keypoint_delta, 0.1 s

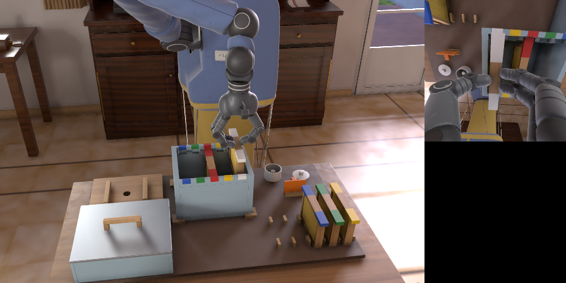R 69 678 1081, -1 100 2, -99 0 -12, 15, tips 0 -19 159, 15 18 160, -15 18 160. Base. Camera 893, 0 53 85, 100 1 0

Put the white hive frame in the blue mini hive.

R499530498487500502516500506t500504498i500498500m500498500 B500500500
